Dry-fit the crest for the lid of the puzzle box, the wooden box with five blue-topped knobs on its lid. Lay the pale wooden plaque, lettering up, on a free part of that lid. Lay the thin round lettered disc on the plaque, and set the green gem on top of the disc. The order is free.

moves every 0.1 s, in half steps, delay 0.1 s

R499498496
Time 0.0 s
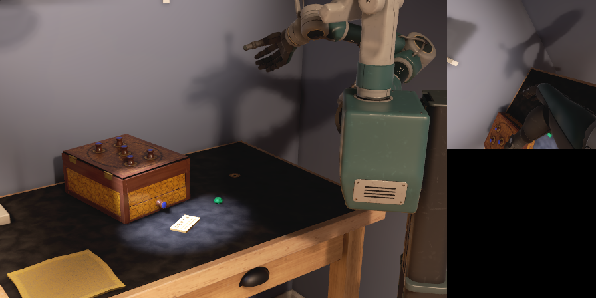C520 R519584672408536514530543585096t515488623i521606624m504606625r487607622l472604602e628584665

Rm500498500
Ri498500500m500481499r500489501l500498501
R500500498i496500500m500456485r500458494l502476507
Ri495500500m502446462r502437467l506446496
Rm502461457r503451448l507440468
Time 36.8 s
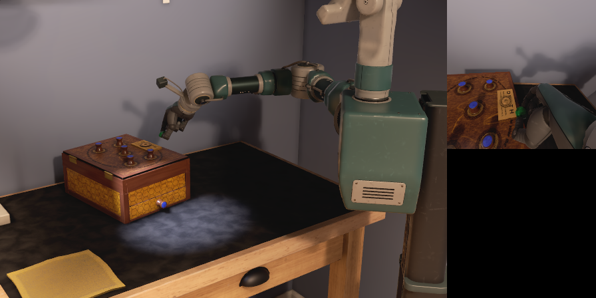C520 R449648678457590491479500598011t517527606i518564608m506544567r490542559l478541554e558606678

R460516513500498502500
R477522505
R492516500
hold
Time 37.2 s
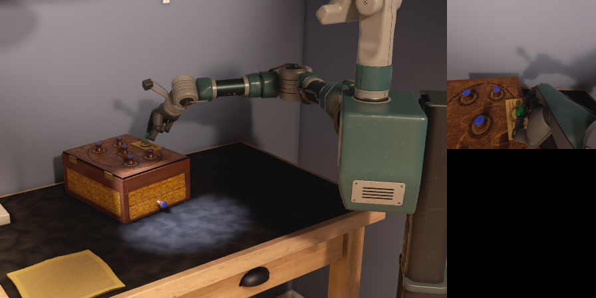C520 R439651682457590490477500597011t517527606i518564608m506544567r490542559l478541554e550607675

hold
hold
hold
R500500498
R498502499
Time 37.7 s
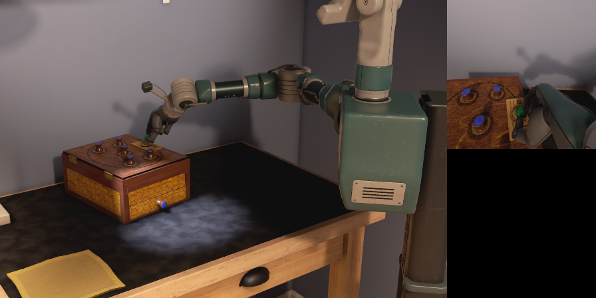C520 R439652682456589490477500597011t517527606i518564608m506544567r490542559l478541554e550607675

R496504499500498500500
R496506499
R498508499
R498508499
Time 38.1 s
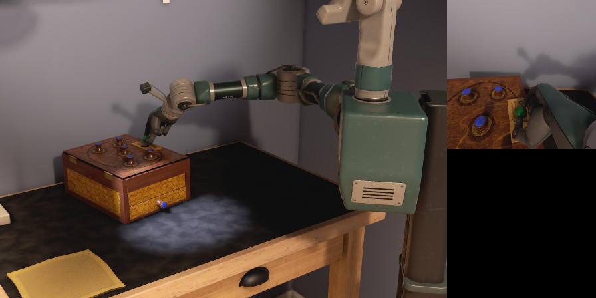C520 R438653682457589489476500597011t517527606i518564608m506544567r490542559l478541554e549608675

R498508499
R500508498
R501510498
R501510498
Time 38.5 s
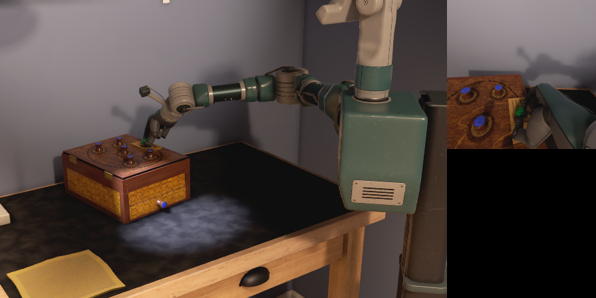C520 R437655683457589489476500597011t517527606i518564608m506544567r490542559l478541554e548609675

R501498498
hold
hold
hold
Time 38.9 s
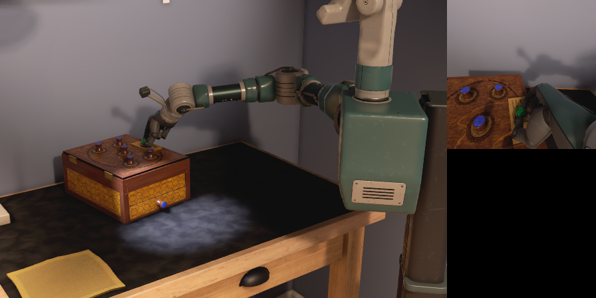C520 R437656683456589489476500597011t518528606i518564608m506544567r490542559l478541554e548609674

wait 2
Rt499501499i501495498
Rt499500500i500498499
Rt500499500i500500501
Ri500501500
Rt500498500i500502500
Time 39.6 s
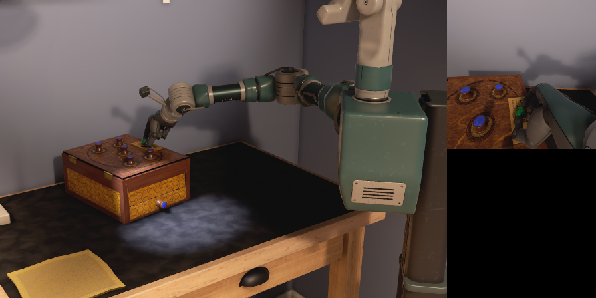C520 R437656683456589489476500597013t518526606i517565608m506544567r490542559l478541554e548609674

Rt500498500i500502499
Rt500496500i500503500
Rt499494500i499507499m500500503r500500502l500500502
Rt499496500i499506500m500500505l500500503
Rm500500505
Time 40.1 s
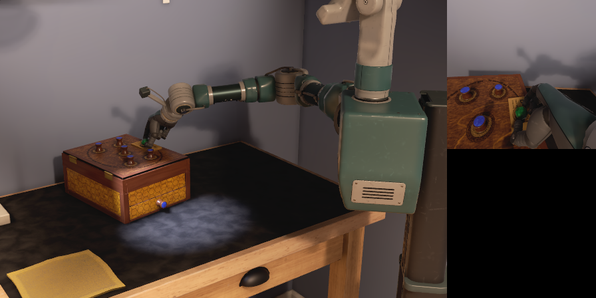C520 R437656683457589489476500597021t517521606i517571607m506543569r490542560l478541555e548609674

Rm500500504r500500502
R501496496l500500502
Rr500500502
R501494498m500500501r500500502
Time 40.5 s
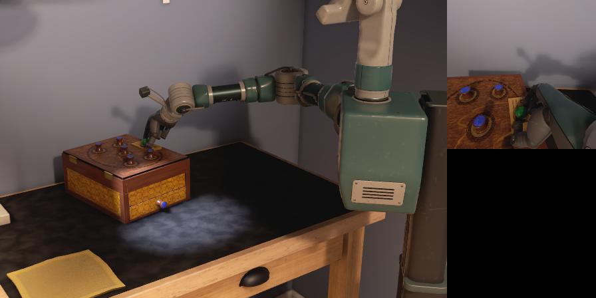C520 R437656683456589489476500597023t517520606i516573608m506543573r490542562l478541557e548609674

R503494497r500500502l501499501
hold
Rr500499501
Rr500499501l500499501
R501498498
hold
R501490498t499494502i499506501r500500501
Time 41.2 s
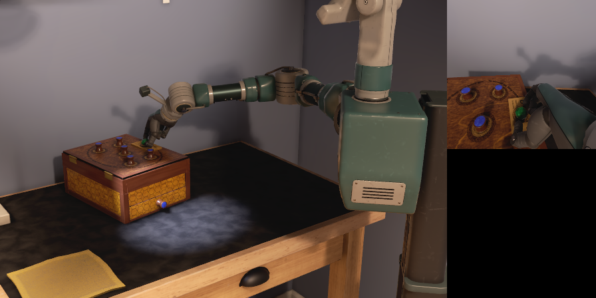C520 R437655683456589489476500597023t517520606i516573608m506543574r490540565l478539560e548609675

R501478498t498489509i498512509
R505460495t499487514i499516517
R512446491t500488514i500510514
R525434484t501492509
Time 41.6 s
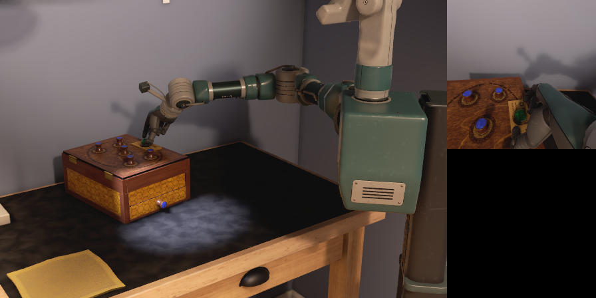C520 R437651682456589489476500597040t515510616i514587619m506543574r490540566l478539560e548607675

R543430474t501497503i500502501
R555436465t500500501i500502500
R561448461t499499500
R557460462
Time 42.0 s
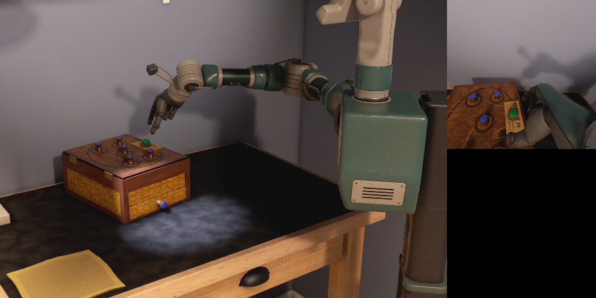C520 R445637678456589490476500597050t516503624i515592625m506543574r490540566l478539560e555604677

R550468468
R541476472
R532482478
R519488485
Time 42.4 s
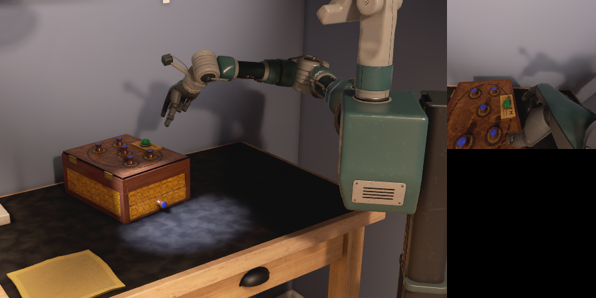C520 R456630671456589490476499597051t515501624i515592625m506543574r490540566l478539560e562602679

hold
hold
hold
hold
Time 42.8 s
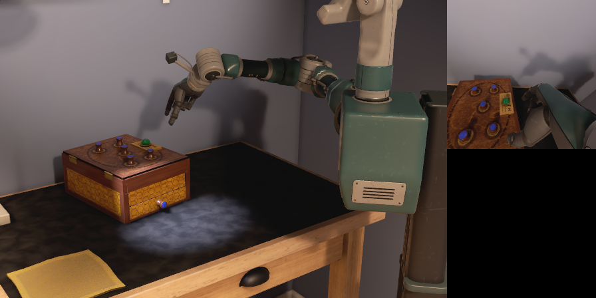C520 R458629670457590490476500597051t515501624i515592625m506543574r490540566l478539560e563602679

R503498497500502500500
hold
hold
hold
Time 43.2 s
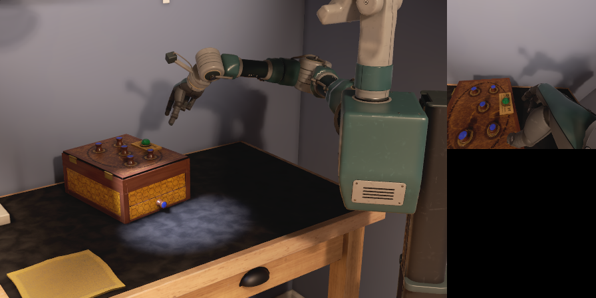C520 R458629670457590490477500597051t515501624i515592625m506543574r490540566l478539560e563602679

hold
hold
hold
hold
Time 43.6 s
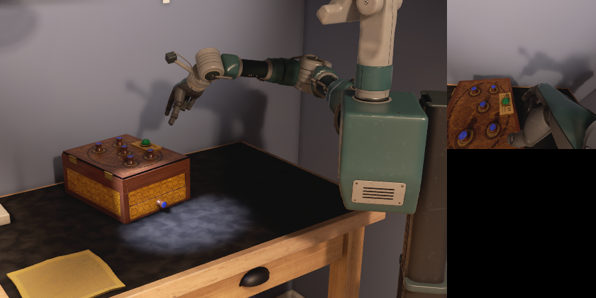C520 R458629670457590490477500597051t515501624i515592625m506543574r490540566l478539560e563602679

hold
hold
hold
hold
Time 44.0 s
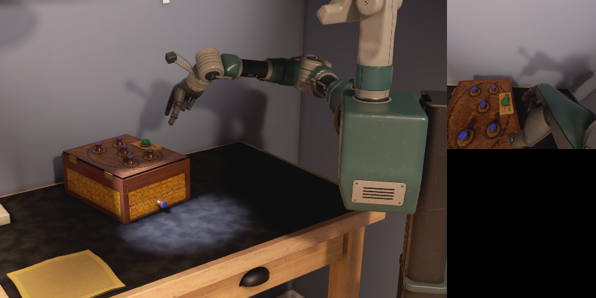C520 R458629670457590490477500597051t515501624i515592625m506543574r490540566l478539560e563602679

done
